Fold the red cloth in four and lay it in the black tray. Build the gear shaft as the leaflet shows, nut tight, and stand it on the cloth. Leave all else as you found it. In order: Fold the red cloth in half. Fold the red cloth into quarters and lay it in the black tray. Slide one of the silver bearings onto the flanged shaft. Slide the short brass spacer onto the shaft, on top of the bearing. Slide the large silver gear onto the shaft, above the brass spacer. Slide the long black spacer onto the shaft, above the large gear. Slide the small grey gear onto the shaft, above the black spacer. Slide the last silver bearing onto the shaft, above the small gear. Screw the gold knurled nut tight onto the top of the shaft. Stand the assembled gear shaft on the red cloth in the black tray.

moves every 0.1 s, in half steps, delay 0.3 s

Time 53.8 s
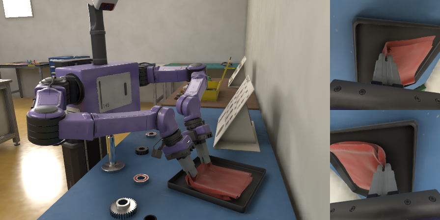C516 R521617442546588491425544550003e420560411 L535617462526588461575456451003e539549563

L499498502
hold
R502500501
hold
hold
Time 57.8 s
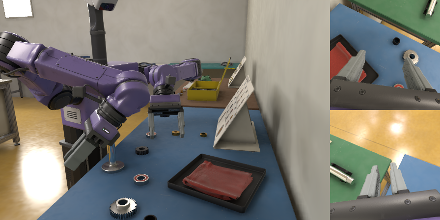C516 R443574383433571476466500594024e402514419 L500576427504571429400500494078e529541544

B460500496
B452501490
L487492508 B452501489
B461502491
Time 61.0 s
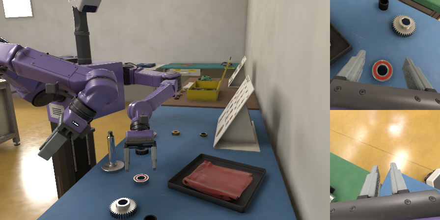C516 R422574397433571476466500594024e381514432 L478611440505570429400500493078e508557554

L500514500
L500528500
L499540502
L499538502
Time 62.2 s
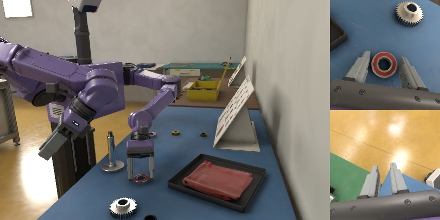C516 R422574397433571476466500594024e381514432 L477619441504571429400500494051e507561555

L500500500500500500490
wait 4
L500474497e502494501
L500448493e501482498
L501416478e497462490
L501400468e490450480
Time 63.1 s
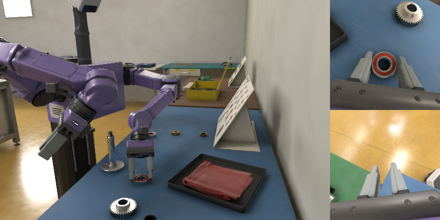C516 R422574397433571476466500594024e381514432 L477619441504571429400500494051e507561555

Re499498502 L500388460e484444475
L503382457e479444471
L501384456e475450471
L503382457e470452467
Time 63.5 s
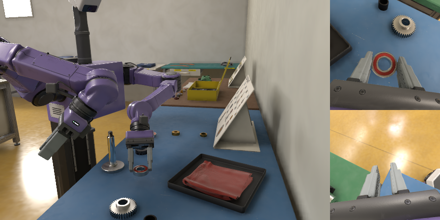C516 R423574397433571476466500594024e381514432 L478607438504571429400500494051e507556553

L499382462e469454471
L492386474e471450478
L474406511e492452501
L457432547e512456524
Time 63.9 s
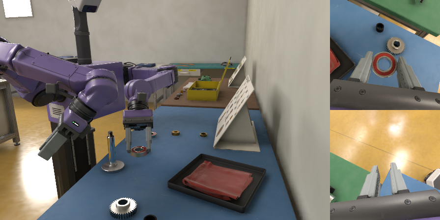C516 R422574397433571476466500594024e381514432 L478586430504571430400500494051e502546548

L447472583e532464547
L445504599e539474557
L445526606e538482556
L445534606e533488553
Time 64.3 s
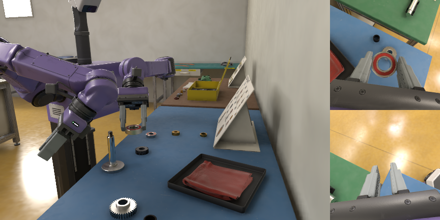C516 R422574396433571476466500594024e381514432 L474569429505571429400500493051e500538547

L443536608e528490549
L443536608e523488545
L443536608e519486542
L446534605e513486535
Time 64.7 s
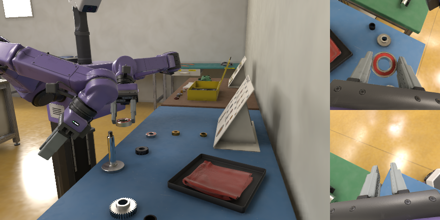C516 R423574397433571476466500594024e381514432 L464571447505570429400500493051e507534557

L452530594e509490527
L459526577e506490519
L474518548e503496510
hold
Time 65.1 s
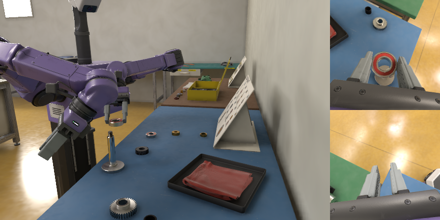C516 R422574397433571476466500594024e381514432 L454577466505570429400500494051e510531565

L498502506500500500500
hold
hold
L502502471
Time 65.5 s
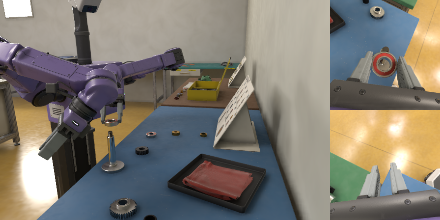C516 R422574397433571476466500594024e381514432 L448580477505571429400500494051e511530567

L502504444
L504514435
L501522448e491522468
L501532473e497528478
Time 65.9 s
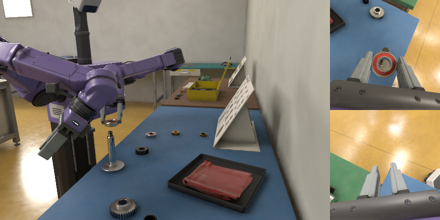C516 R423574397433571476466500594024e381514432 L449580474505571429400500493051e511530567

L499536492e501524488
L502532501e502520494
L500532503e502516497
L500546500e502528491
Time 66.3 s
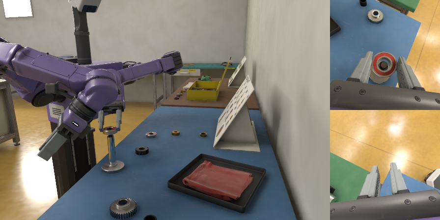C516 R422574396433571476466500594024e381514432 L449585466505571429400500494051e509534560

L500566500e501538488
L500582500e499548484
L502588501e501552488
L502588501e498552489
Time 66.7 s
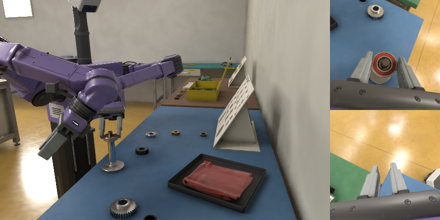C516 R422574397434571476466500594024e381514432 L449592466505570429400500494051e509538559

L500580503e499552492
Re499506502 L499562502
L499540502
L499520502
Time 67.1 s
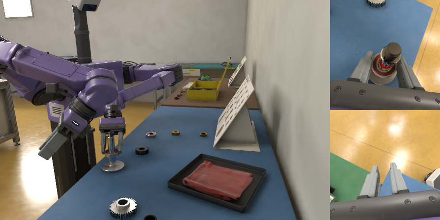C516 R422574397434571476466500594024e381513432 L449608466505570429400500493051e509547557

hold
hold
hold
L500502500502500501526
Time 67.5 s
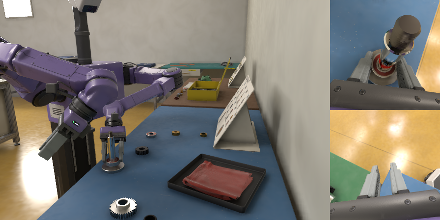C516 R423574397433571476466500594024e381514432 L449615466505570429400500493051e509553556

hold
hold
hold
hold
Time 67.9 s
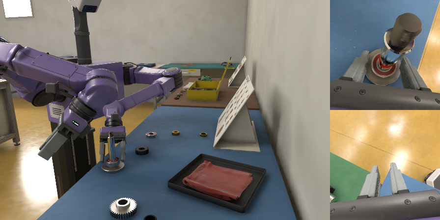C516 R422574397433571476466500594024e381514432 L449615466505571429400500493076e509553556

hold
L500480520
L499462542
L503446572503500500500
L511448591510500500500e527448558
L537466593523498500500e530444573
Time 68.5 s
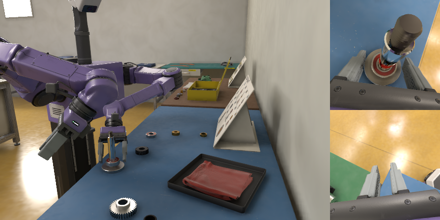C516 R422574396433571476466500594024e381514432 L449614466504571429400500493077e509552556

L563490583536498502500e525450577
L588508576542492504500e523458583
L601510579539488505500e520468590
L610510583532482504500e518480602
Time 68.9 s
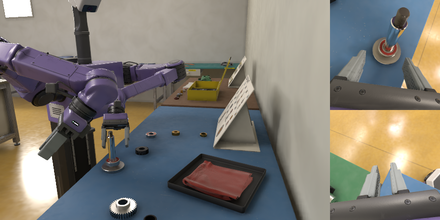C516 R422574397433571476466500594024e381514432 L451605481505574433400500493077e514543566

L614510584525480504483e513492608
L615508580518476503500e512504617
L615510580512476501500
L615510577507478500500
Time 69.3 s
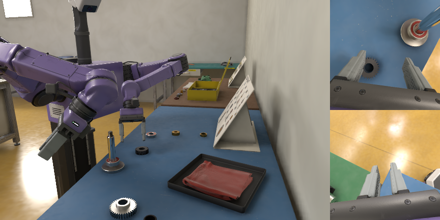C516 R422574396433571476466500594024e381514432 L468607495506588452401500487077e518537583

L615510577503480500500
L615510577498480499500e476528625
L615510577497480498500e468538621
L616512575492482497500
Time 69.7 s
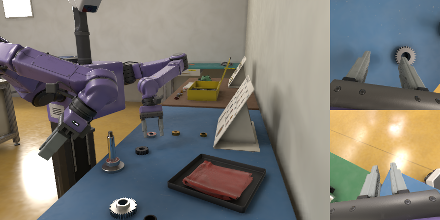C516 R423574397433571476466500594024e381514432 L489608509511591460404500473060e519539604

L618510572489484494500
L618510569482484491500
L618510567478482489500
L618510567474480485500
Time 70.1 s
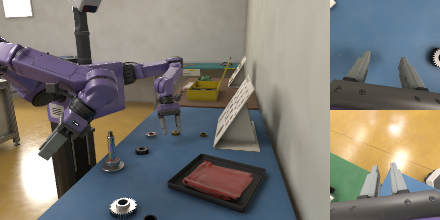C516 R422574397433571476466500594024e381514432 L509610523516590460407500462060e513545626

L616506563470480483500
L600504553472482481500
L578500539475486483500
L546500522486492489500
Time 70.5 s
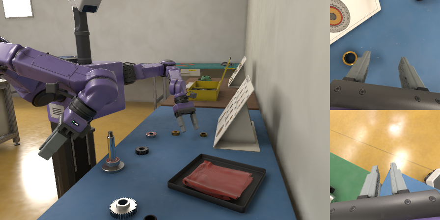C516 R422574397433571476466500594024e381514432 L531611535526583451412500453060e503551643

hold
L504500501
hold
hold
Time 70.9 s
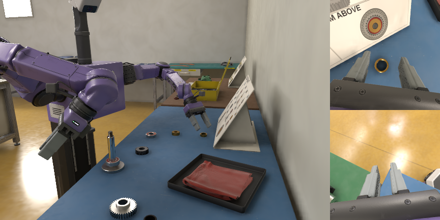C516 R423574397433571476466500594024e381514432 L546612543538572442417500445060e495554651

L498514499
L498528496498500499500
L498540496
L498538496
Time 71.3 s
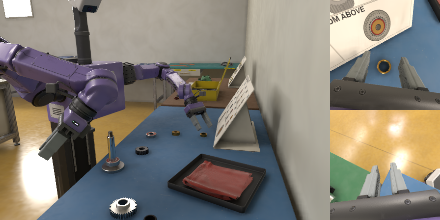C516 R422574397433571476466500594024e381514432 L547612543539571442417500445060e495554651

L500526497
hold
hold
L499500502499498502460
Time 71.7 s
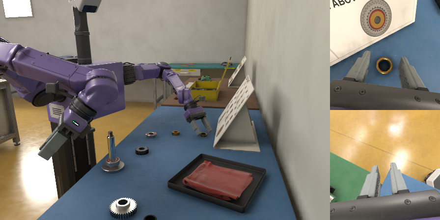C516 R423574397433571476466500594024e381514432 L546619542539571441417500445060e496554650

L499500502499500502460
L500500500500500500460
L500500500500500500490
L500500500500500500490
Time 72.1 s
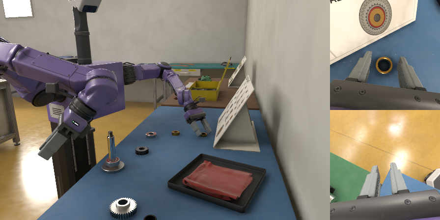C516 R422574397433571476466500594024e381514432 L546619542539570441417500444039e497554649

L500500500500500500490
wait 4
L492474494
L481448486500504500500
L459422471500508500500
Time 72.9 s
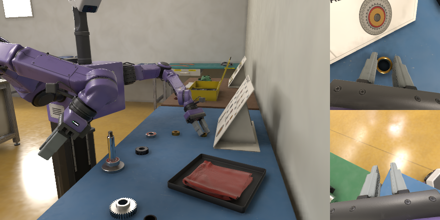C516 R422574397433571476466500594024e381514432 L546620542539570441417500444033e497554650

L437414457500512500500
L424406448500514500500
L421406442500516500500
L419406444500516500500
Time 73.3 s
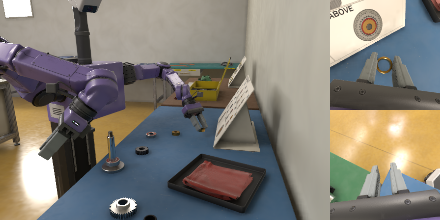C516 R423574397433571476466500594024e381514432 L542610539538570440415500447033e496554650

L419408444500516500500
L418410443500516500500
L413416439500516500500e540462450
L407428434500516500500
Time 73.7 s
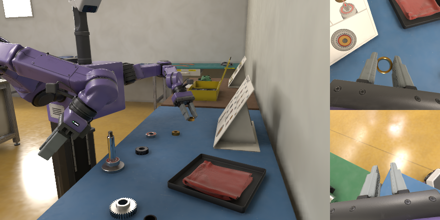C516 R423574397433571476466500594024e381514432 L527593529532570437411500455033e499551648

L399442431499516502500
L394460427499516502500
L391474425499516502500
L390488424498516499500e536446389
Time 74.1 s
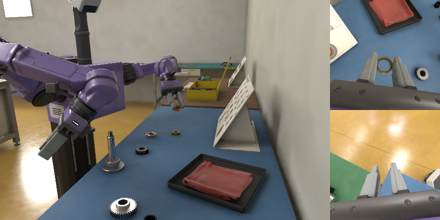C516 R423574397433571476466500594024e381514432 L511578518526571434407500464033e506544639

L388494423498516499500e529450379
L388500423499516502500e519454372
L388500423499516502500e507456368
L388502423499516502500e495462364
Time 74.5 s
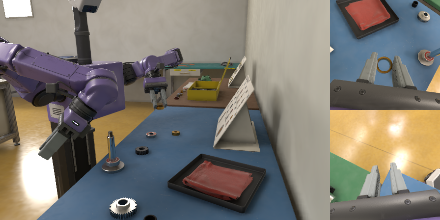C516 R422574397433571476466500594024e381514432 L492574504520571432404500473033e513533622

L388504423498516499500e485466364
L390512424497516500500e476476366
L393522426499514502500e469488371
L406530436499514502500e467500387
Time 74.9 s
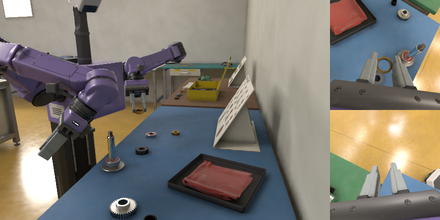C516 R423574397433571476466500594024e381514432 L471574490513571431402500482033e515524598

L424530448499512502500e470508410
L454520468e483510447
hold
hold
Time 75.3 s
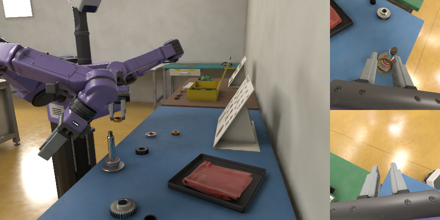C516 R422574396433571476466500594024e381514432 L452578478507571430400500491033e510521574

hold
hold
hold
hold
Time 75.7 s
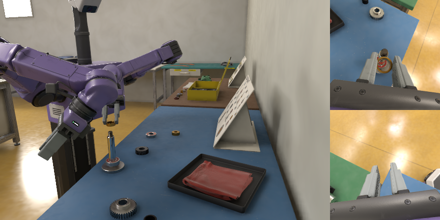C516 R422574397433571476466500594024e381514432 L448580475505570429400499493033e508522567

L502502474
L505504451
L505514444
L503524457
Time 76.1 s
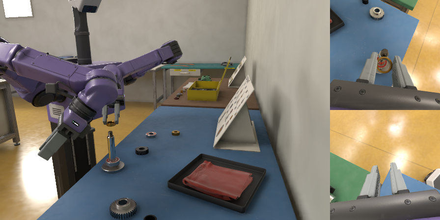C516 R422574397433571476466500594024e381514432 L448580475505570429400499493033e508522567

L503532477e498526476
L500532493
L502530501
L500530503
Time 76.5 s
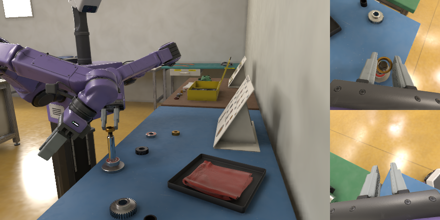C516 R422574396433571476466500594024e381514432 L449583466505571429400499493033e506524562

L500538500
L500556500e504530488
L501570498e503544482
L501578498e503552480
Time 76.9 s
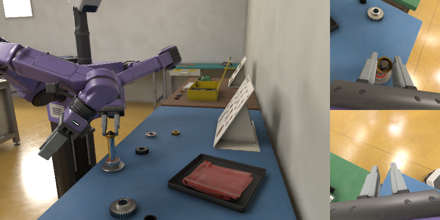C516 R422574397433571476466500594024e381514432 L449589465504570429400499493033e506528560

L501578498e503550482
L500572500e500548483
L500556500
L500536500
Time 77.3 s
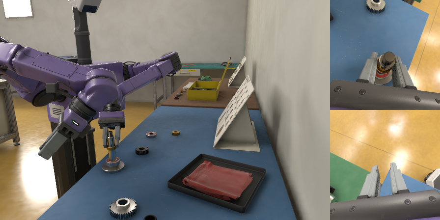C516 R422574397433571476466500594024e381514432 L449601465505570429400499493033e507534557

L502518501
hold
hold
hold
